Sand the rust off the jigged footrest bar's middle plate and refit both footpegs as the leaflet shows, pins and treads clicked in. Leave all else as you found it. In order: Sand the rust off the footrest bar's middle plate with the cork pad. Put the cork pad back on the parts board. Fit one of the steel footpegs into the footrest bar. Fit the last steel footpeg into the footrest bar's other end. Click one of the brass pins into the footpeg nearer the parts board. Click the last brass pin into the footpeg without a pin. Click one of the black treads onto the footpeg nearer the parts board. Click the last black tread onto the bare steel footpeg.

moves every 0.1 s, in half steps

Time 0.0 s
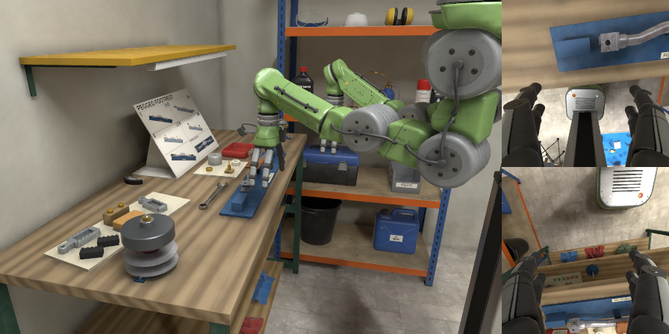C520 R572595569500600500461500408126t518426647i518574647m482574647r482426647e620560515 L511595498500600500539500592126t518574647i518426647m482426647r482574647e563547443

R502498499 L502498499
R502492499 L502494499
R500478497e498482501 L502480499e498482501
R500466497e500468500 L502464496e500468500
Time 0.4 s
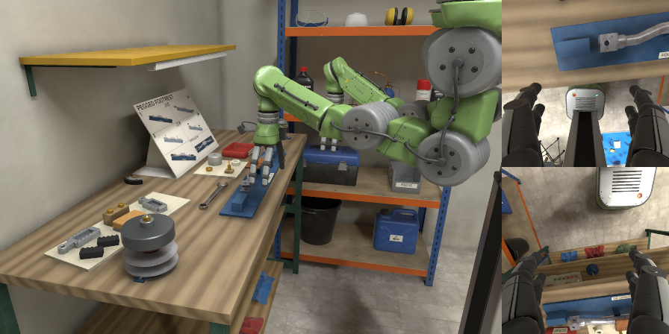C520 R572592569500600500461500408126t518426647i518574647m482574647r482426647e620558515 L511592498500600500539500592126t518574647i518426647m482426647r482574647e563546443

R503460497e500462500 L502458496e500460500
R503466497e500468500 L502468496e500466500
Re498482501 L502482499e498480501
hold
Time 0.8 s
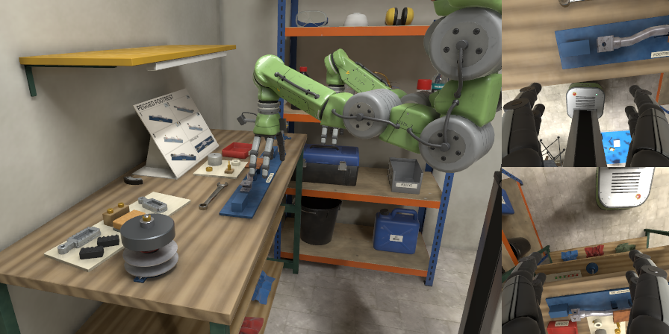C520 R572587569500600500461500408126t518426647i518574647m482574647r482426647e620552515 L511587498500600500539500592126t518574647i518426647m482426647r482574647e563539443

hold
R500496497
hold
R503498497 L503498495
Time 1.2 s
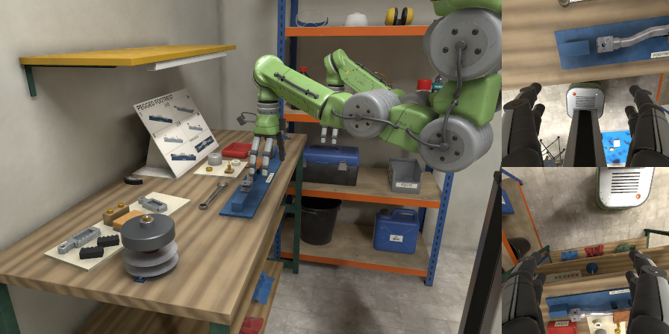C520 R572587569500600500461500408126t518426647i518574647m482574647r482426647e620552515 L511587498500600500539500592126t518574647i518426647m482426647r482574647e563539443

R513508502 L505500485500496500500
R525520510 L508504472500488500500
R546538526 L511506461501464502500
R570554537 L516506452500440503500
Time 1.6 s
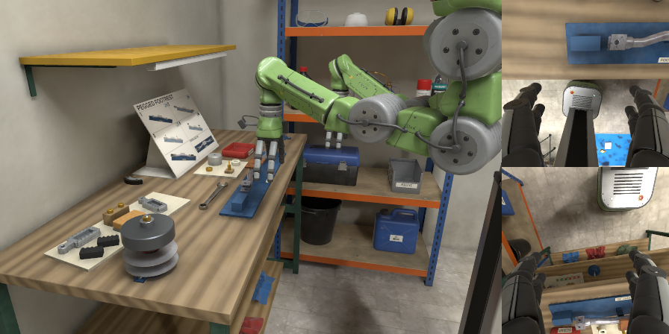C520 R579593573500600500461500408126t518426647i518574647m482574647r482426647e622555515 L512588492499600500523500597126t518574647i518426647m482426647r482574647e565541440

R589560544 L516506449501422504500
R602556547e523524490 L515506453501412504500
R612538543 L514508456503408503500
R619520537 L513506454503410503500
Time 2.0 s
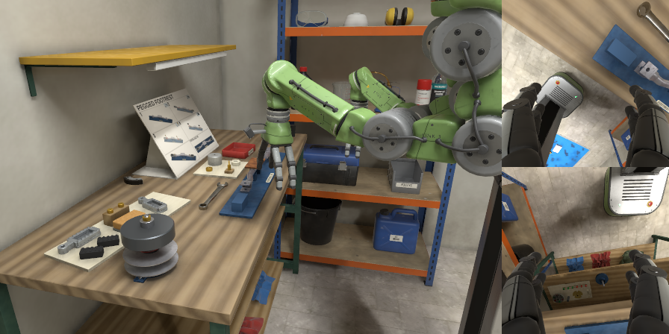C520 R600603582499600499461499408126t518426647i518574647m482574647r482426647e627560514 L515589483496600501462498592126t518574647i518426647m482426647r482574647e571548433

R626504529 L515508453503410503500
R628498519 L513508454503410503500
R631498508502500499500 L513508454503408503500
R633498498 L513506454504408502500
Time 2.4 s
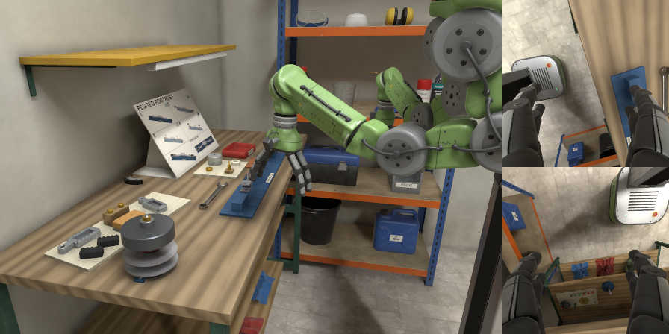C520 R626603586499600500461499408126t518426647i518574647m482574647r482426647e630560512 L517591473493600500414494550126t518574647i518426647m482426647r482574647e576554427

R626498489 L514506456505408503500
R617498483 L514508456505408503500
R589498483 L513508454505408503500e527516474
R558496487 L513506454508410503500e530508471
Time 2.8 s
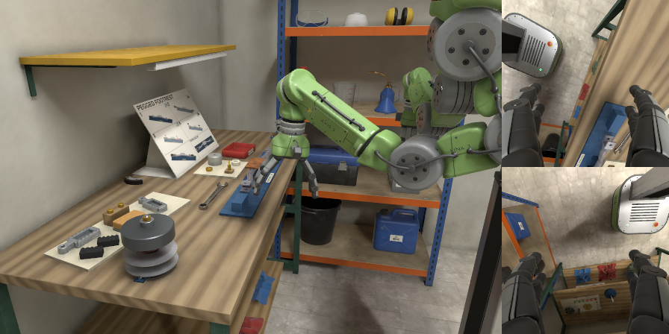C520 R647603583499600500461500408126t518426647i518574647m482574647r482426647e632558510 L520592464491600500401491487126t518574647i518426647m482426647r482574647e581559421

R529498493 L513506454508410503500e532506472
R512500495 L514508456508410503500e532508472
Re500498500 L513506457508410503500e530508477
Re499496498 L514506456510408502500e530508477
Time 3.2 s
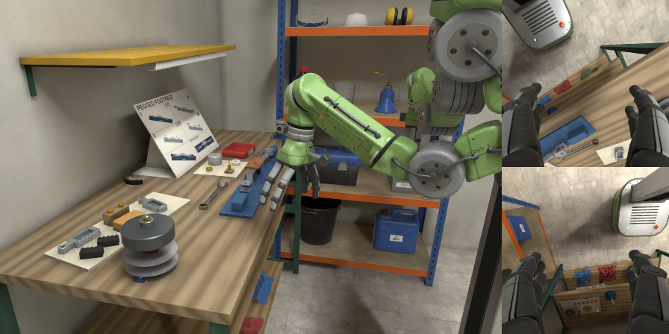C520 R650603583500600500461500408126t518426647i518574647m482574647r482426647e633558509 L523594456488599500429491430126t518574647i518426647m482426647r482574647e588561416

L513508454511408504500
L513508454511410504500
L515508453511416504500
L515508450510424502500
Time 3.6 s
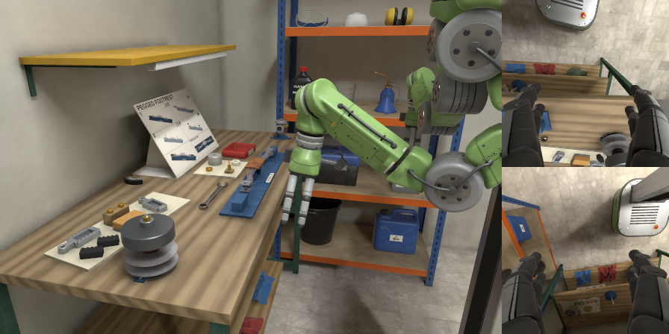C520 R650603583500600500461500408126t518426647i518574647m482574647r482426647e633558509 L525595446485599500484498401126t518574647i518426647m482426647r482574647e594565411

L513508454507446502500
L511506461503470500500
L507504478500490500500
L502502490500498500500
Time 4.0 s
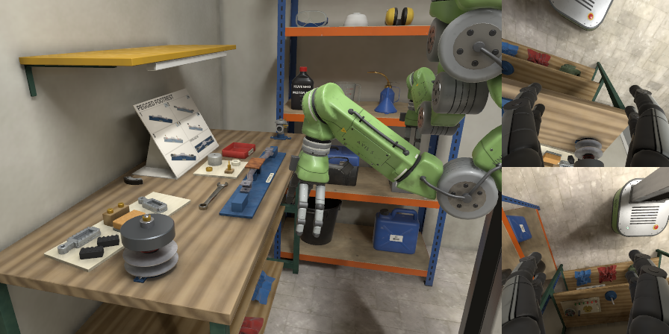C520 R650603583500600500461500408126t518426647i518574647m482574647r482426647e633558509 L527596440485599500504500400126t518574647i518426647m482426647r482574647e599568409

hold
hold
hold
B504498501
B512493503
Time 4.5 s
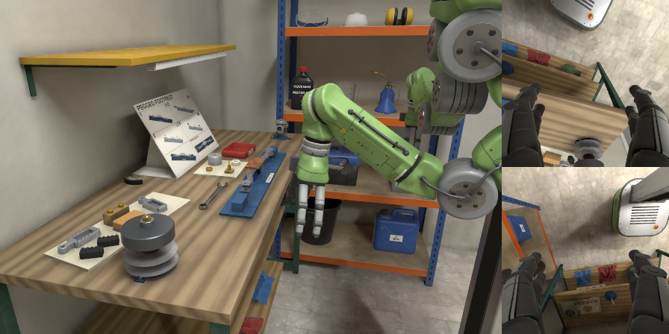C520 R650603583500600500461500408126t518426647i518574647m482574647r482426647e632558510 L527596440485599500504500400126t518574647i518426647m482426647r482574647e598568410

B522487506
B531481508
R492504509 B539476510
B546472512
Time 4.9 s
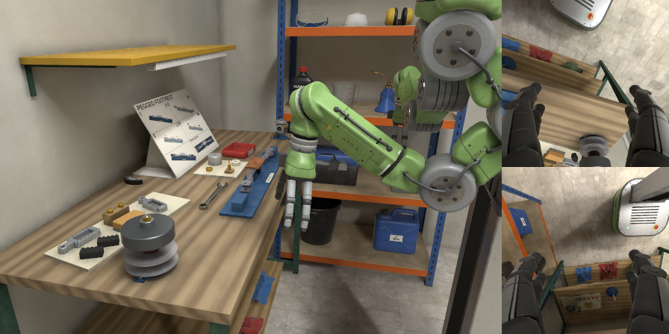C520 R639603594500600500463500407126t518426647i518574647m482574647r482426647e623558521 L519596448485599500506501400126t518574647i518426647m482426647r482574647e591568420

B552469514
B557466515
B560464515
B560464515
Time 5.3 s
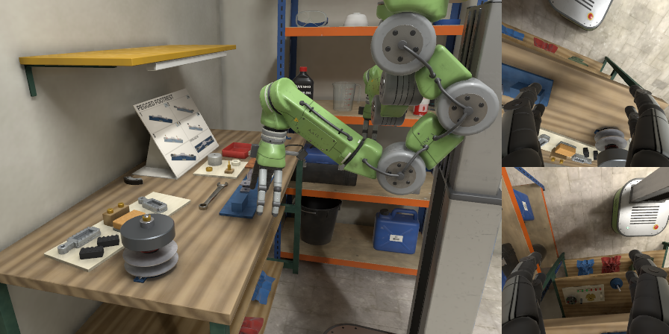C520 R617603616500600500467500406126t518426647i518574647m482574647r482426647e604558542 L504596465485599499510500400126t518574647i518426647m482426647r482574647e577568440

B561464516
B560465516
B556467515
B551469513
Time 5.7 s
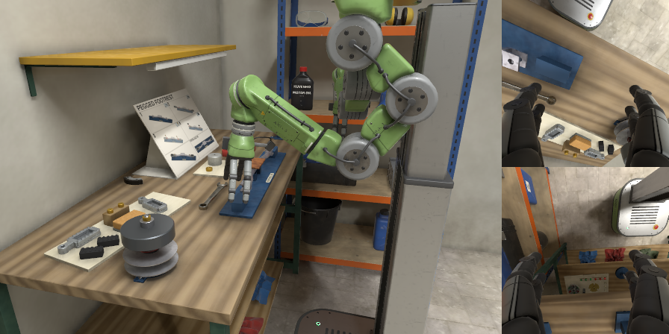C520 R592603638500600500471500404126t518426647i518574647m482574647r482426647e583558563 L485596483485599498514500401126t518574647i518426647m482426647r482574647e560568460

B545472512
B538477510
B530482508
B521488505
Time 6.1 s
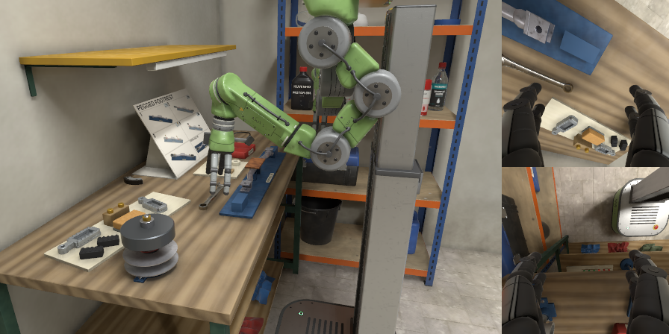C520 R575603653500600500474500403126t518426647i518574647m482574647r482426647e569557577 L473596495485599497517500402126t518574647i518426647m482426647r482574647e549568474

B511493503
hold
hold
hold
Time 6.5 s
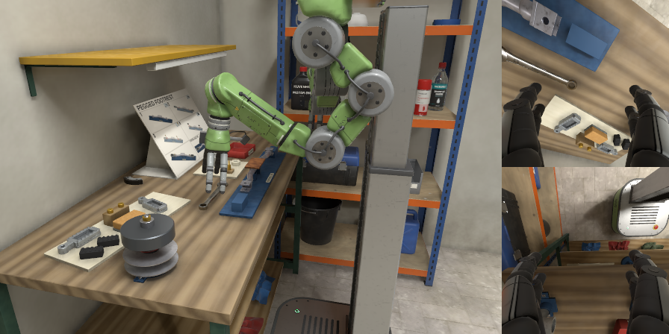C520 R573603655500600500474500403126t518426647i518574647m482574647r482426647e566557580 L472596496485599498518500402126t518574647i518426647m482426647r482574647e547568476

hold
hold
hold
hold
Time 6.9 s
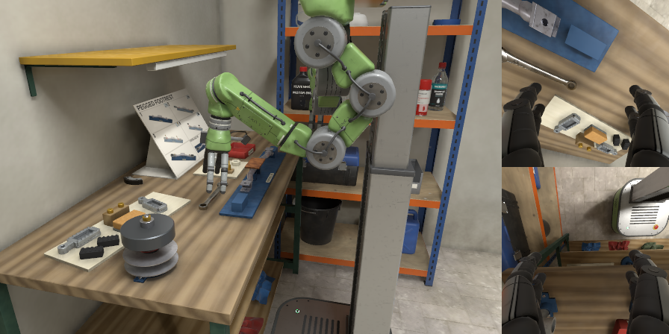C520 R573603655500600500474500403126t518426647i518574647m482574647r482426647e566558580 L472596496485599498518500402126t518574647i518426647m482426647r482574647e547568476

hold
hold
L492508497t500497500i500503500m500503500r500497500
L475520495t500492500i500509500m500509500r500491500e482506507
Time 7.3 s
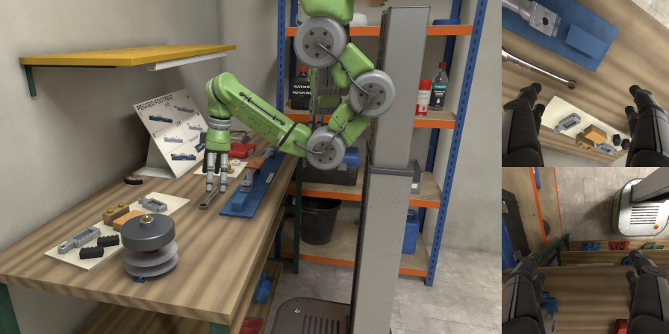C520 R573603655500600500474500403126t518426647i518574647m482574647r482426647e566558580 L471597496485599498518500402126t518573647i518427647m482427647r482573647e546568476

L444528493500504500500t500488500i500512500m500512500r500488500e459504514
L420530490499510498500t500489500i500511500m500511500r500489500
L410522488499520496500t500492500i500511500m500511500r500489500
L412514484498530494500t500494500i500504500m500504500r500496500
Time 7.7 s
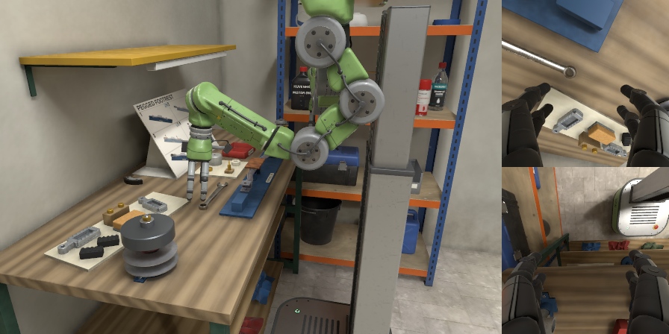C520 R573603655500600500474500403126t518426647i518574647m482574647r482426647e566557580 L457603494487599498511499401102t518560647i518441647m482441647r482559647e534569479

L415506476498536494500t500495500i500504500m500504500r500496500
L420504469498538494500i500500499m500500499r500500499
L422502462499538493500t500493501i500521500m500521500r500479500
L422500459499538493500t500502500i500501500m500501500r500499500
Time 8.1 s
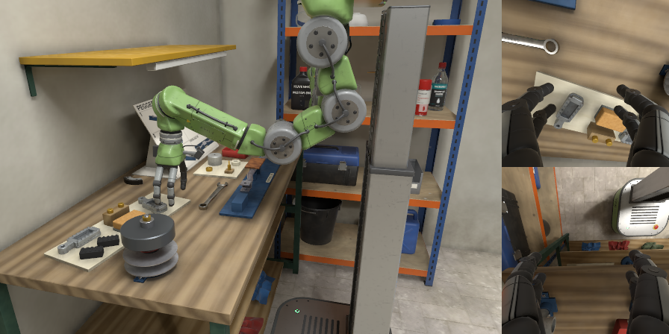C520 R573603655500600500474500403126t518426647i518574647m482574647r482426647e566557580 L440604489493600499485498401090t518554647i518448647m482448647r482552647e517565481

L424498458499538493500t500499500i500503500m500503500r500497500
L427498455498538494500t500501499i500493499m500493499r500507499
L428500454500536494500
L431500454502532496500
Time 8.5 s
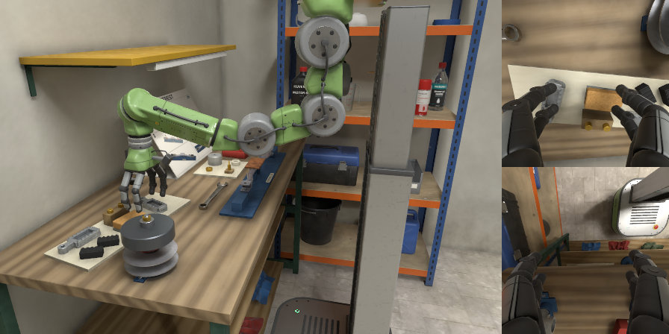C520 R572603655500600500474500403126t518426647i518574647m482574647r482426647e566557580 L424605480499600500460499409089t518553647i518448646m482448646r482552646e500559479

L443498462500522497500i500499500m500499500r500501500
L461498473500512500500
L483498486
hold
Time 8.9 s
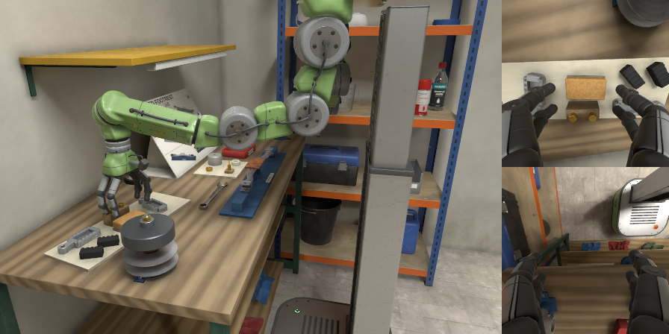C520 R572603655500600500474500403126t518426647i518574647m482574647r482426647e566557580 L415605474501600501450501413090t518553647i518447646m482447646r482553646e491554476

hold
hold
L500498500
hold
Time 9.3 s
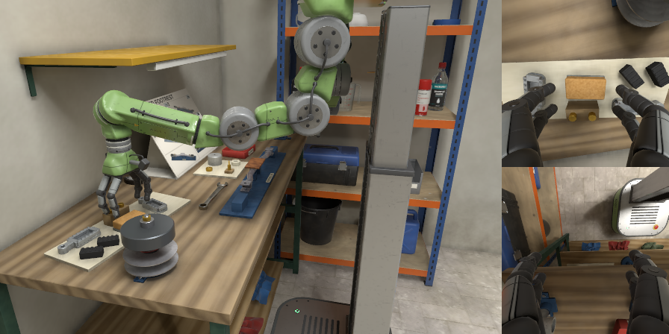C520 R573603655500600500474500403126t518426647i518574647m482574647r482426647e566557580 L415605474500600500450501413090t518553647i518447646m482447646r482553646e491555476

L502506499
L504518499
L504534499
L504548499498500501500
